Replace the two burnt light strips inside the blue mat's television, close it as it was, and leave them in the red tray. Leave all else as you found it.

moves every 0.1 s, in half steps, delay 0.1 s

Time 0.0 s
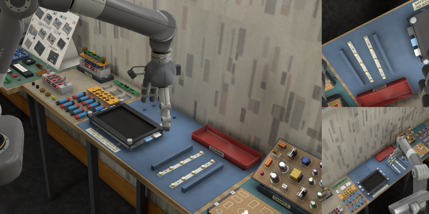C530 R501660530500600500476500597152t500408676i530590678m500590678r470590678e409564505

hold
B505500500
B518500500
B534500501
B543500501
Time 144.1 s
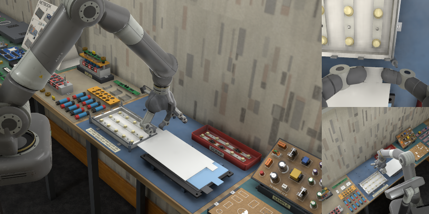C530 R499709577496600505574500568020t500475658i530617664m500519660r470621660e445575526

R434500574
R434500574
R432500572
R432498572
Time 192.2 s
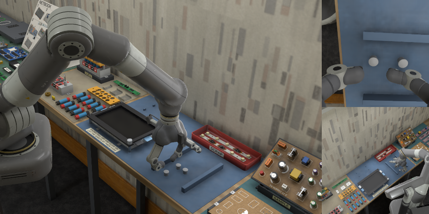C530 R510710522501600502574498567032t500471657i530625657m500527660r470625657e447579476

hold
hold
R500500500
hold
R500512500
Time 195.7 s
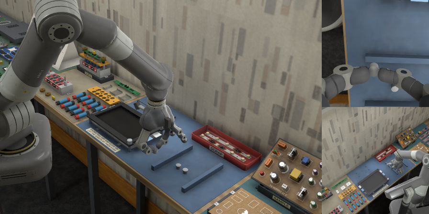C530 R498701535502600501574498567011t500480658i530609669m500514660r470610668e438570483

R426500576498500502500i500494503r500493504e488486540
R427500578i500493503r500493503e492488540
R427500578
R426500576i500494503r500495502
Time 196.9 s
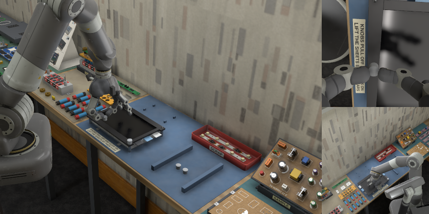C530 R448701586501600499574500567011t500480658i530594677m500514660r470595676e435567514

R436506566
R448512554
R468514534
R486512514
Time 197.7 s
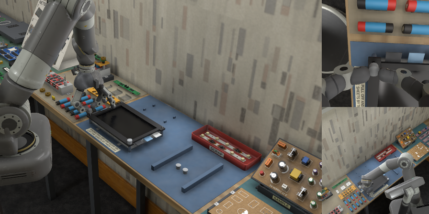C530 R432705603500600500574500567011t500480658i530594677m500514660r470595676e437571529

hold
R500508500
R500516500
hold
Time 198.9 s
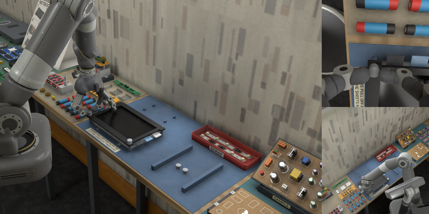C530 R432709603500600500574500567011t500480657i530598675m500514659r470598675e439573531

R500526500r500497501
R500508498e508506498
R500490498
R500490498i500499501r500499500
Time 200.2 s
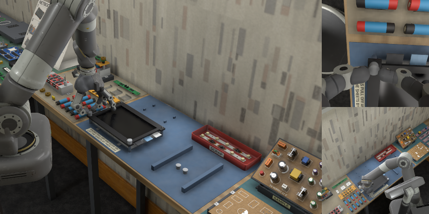C530 R432707603500600500574500567012t500479659i530595677m500514661r470594676e439572530

Rt500491499i500516491m500512499r500515492
Rt500494499i500517490r500517491
Ri500516490r500516490
Ri500515489r500515490
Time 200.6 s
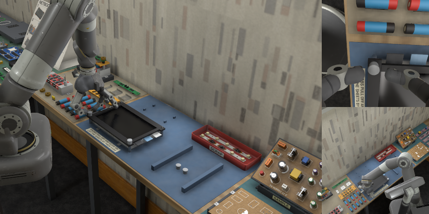C530 R432707603500600500574500567031t500471658i530610669m500525660r470609669e439572530

Ri500512491r500512491
Ri500508493r500508493
Rt500501500i500504496r500504496
R500492500r500503497
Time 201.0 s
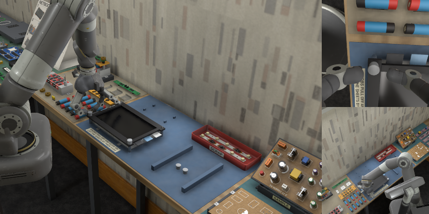C530 R432707603500600500574500567033t500471658i530623659m500527660r470621660e439572530

R502484498i500503497
R520482484i500503497
R540484466i500503497r500505496
R562490448
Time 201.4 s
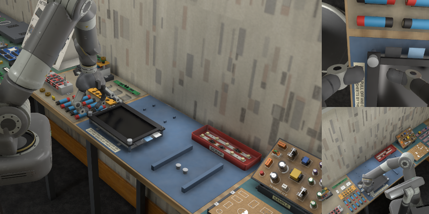C530 R437704599500600500574500567032t500471658i530619662m500527660r470622659e437570525

R576496438i500503497r500503497
R582498431502500500500i500503497e506494444
R584500431i500503497e508496444
R584500431500500498500e506500450
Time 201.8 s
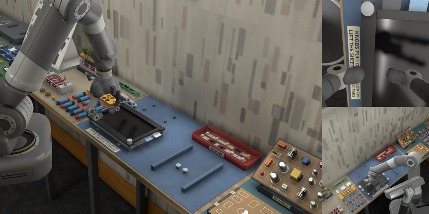C530 R452703587500600501574500567032t500471658i530616664m500527660r470625657e438568515

R584500431i500505496e506502454
R584500429i500506495e508502456
R584500429e510506458
R584500431i500505496e510508458
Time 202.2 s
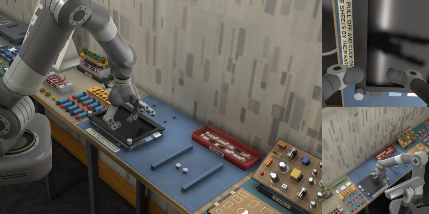C530 R471703571500600501574499567032t500471658i530618663m500527660r470625657e440569504

R584500431500500498500i500505496e512510460
R584500431i500505496e514512460
R584500429i500503497e516516462
R582500431e518518464
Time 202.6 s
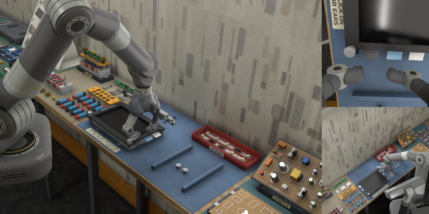C530 R490703556501600501574499568032t500471658i530623659m500527660r470625656e443571494

R584500431e520520464
R584500431500500498500
R582500431
R582502431
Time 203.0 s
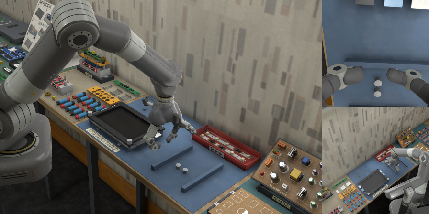C530 R509703540501600502574498568032t500471658i530624657m500527660r470625656e447576486

R578508435
R566524446
R550536460
R526532480
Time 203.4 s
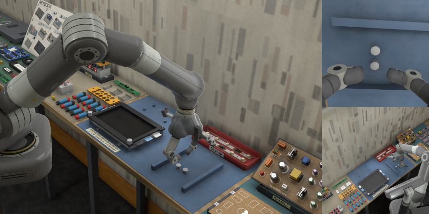C530 R525708526501600502574498567032t500471658i530624657m500527660r470625656e456585480

R506520496
R498508500
R498502500500500498500e500502492
R500500500
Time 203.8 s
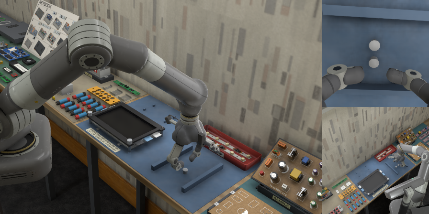C530 R526711525502600501574498568032t500471658i530624657m500527660r470625656e457587479

hold
R500504502
R498522502
R498540500
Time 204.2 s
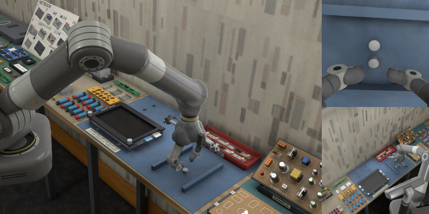C530 R526712525502600501574498567032t500471658i530624657m500527660r470625656e457587478

R500536500
R500520500
R500508500
hold
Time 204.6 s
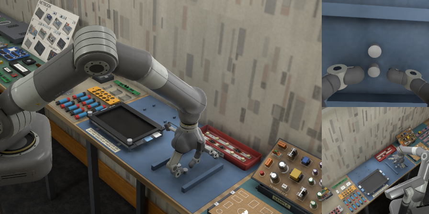C530 R526718525502600501574498568032t500471658i530624657m500527660r470625656e460590479

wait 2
Rt500505500m500495500
hold
Rm500495500
Rt500503500m500495500
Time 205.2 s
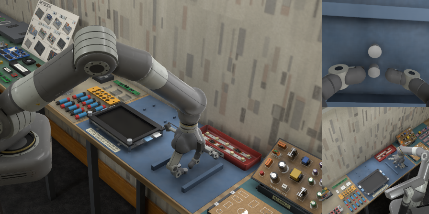C530 R526718525502600501574498568026t500474658i530624657m500524660r470625656e460590479

Rt500502500m500495500
Rt500503500m500495500
Rt500503500m500495500
Rt500504500m500495500
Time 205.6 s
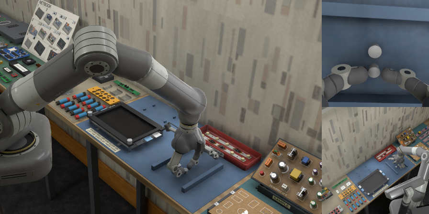C530 R526718525502600501574498568018t500477658i530624657m500518660r470625656e460590479

Rt500504500m500495500
Rt500500499m500498499r500499501
Rt500502498i500496503m500495497r500495504
Ri500493506r500493506
R500496500t500504498i500492506m500494497r500493506
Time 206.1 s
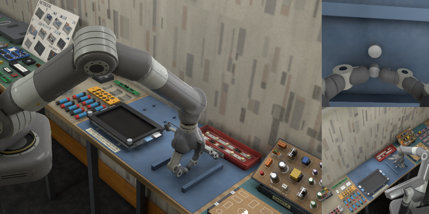C530 R526718525502600501574498568013t500479658i530623658m500515660r470624658e460590479

R500488500i500493505r500493506
R498470504i500493505r500493505
R498446510i500495504
R492432524t500505498i500495504m500494497r500495503
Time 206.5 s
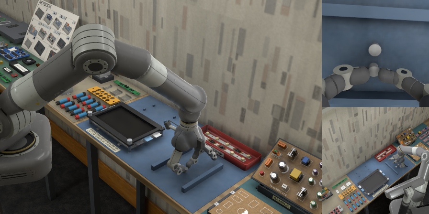C530 R526715526502600502574498567011t500479658i530614665m500514660r470615665e459588479

R482438546i500493505m500493497r500493504
R476456570i500492505m500492496r500492505e490480528
R471478586t500506497i500493504m500490495r500492505e502492536
R469492592500502502500i500494503r500492504e510498544
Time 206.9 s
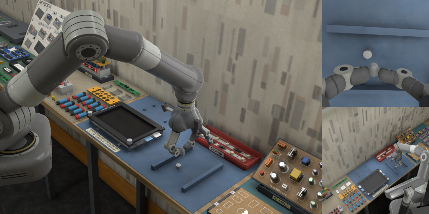C530 R522702538502600501574497568011t500480658i530606671m500514660r470606670e454582486

R467498596i500494503r500492504e512502550
R467500598500500502500i500493503r500493503e514504552
R467500596e514506552
R467500594i500496502r500497502e514508552
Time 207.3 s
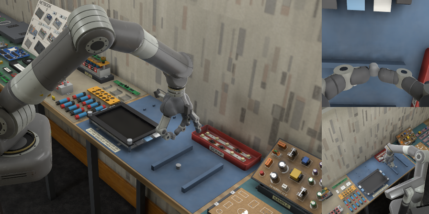C530 R515701557501600501574499567011t500480658i530599674m500514660r470598674e456582494

R467502594500498500500e514512552
R471506582e516514548
R478512564500500502500
R486514542
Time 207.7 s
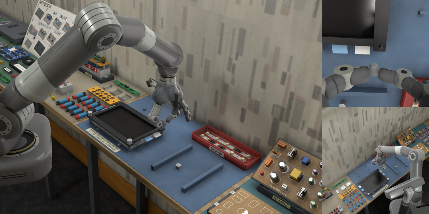C530 R508702577501600500574499568011t500480658i530596676m500514660r470595676e459584506

R494514518
R498508502
R500502498
hold
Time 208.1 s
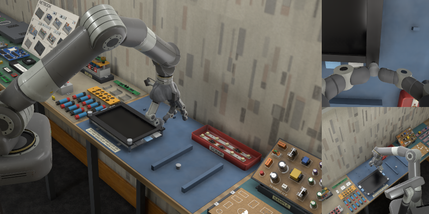C530 R506705583500600500574500567011t500480658i530596676m500514660r470595676e461586509

hold
R500508500
R500516500
R500514500
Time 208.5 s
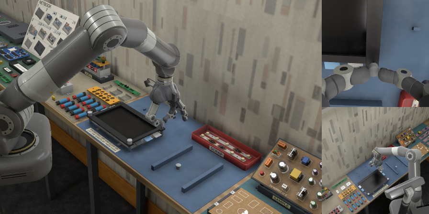C530 R506706583500600501574500567011t500480658i530596676m500514660r470595676e462587510

hold
R500500500
hold
R500502500t500508496i500501499m500487493r500502499
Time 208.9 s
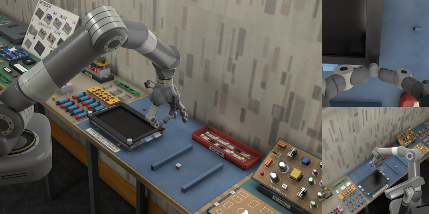C530 R506707583500600500574500567011t500480658i530596676m500514660r470595676e462587510

R500510500t500514492i500504498m500478486r500504498
R500520500t500517490m500475483
R500526500m500474483
R500532500t500518490m500473483
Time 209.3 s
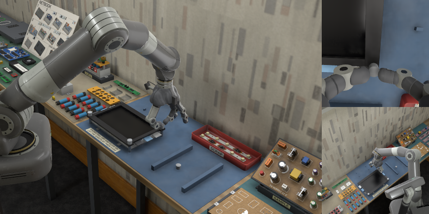C530 R506709582500600501574499567011t500480657i530599674m500514659r470598675e463588510

R500532500498500500500
R500528500i500499500m500472483
R500510500
R500492500t500520490i500499501m500471482r500499500
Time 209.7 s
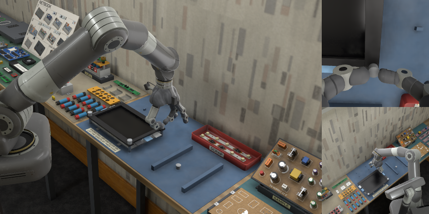C530 R507709582501600500574499567011t500479657i530598674m500514659r470599675e463588511

R498490500
Rt500521487i500498501m500470478r500498501
hold
Ri500497501m500469476r500498501
Rt500516490m500475483
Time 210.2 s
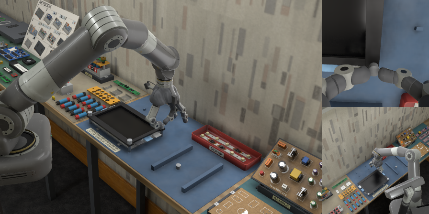C530 R506708582500600500574500567010t500480659i530596676m500514661r470596676e462587510

Rt500506497i500501500m500491495r500500499
Rt500499500m500501500r500501499
Rt500498500m500502500
Rt500496500m500504500
Rt500495500m500505500r500501500
